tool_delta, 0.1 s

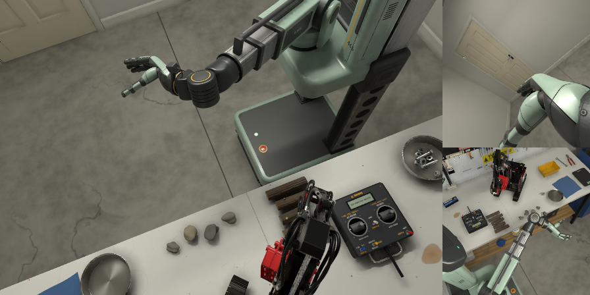R -314 686 534, -97 18 -15, -11 19 97, 96, tips 15 -12 123, 21 106 124, 4 106 125, -13 107 122. Camera 1926, -8 90 42, 100 9 0

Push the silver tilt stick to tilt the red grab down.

R464465479519491479500
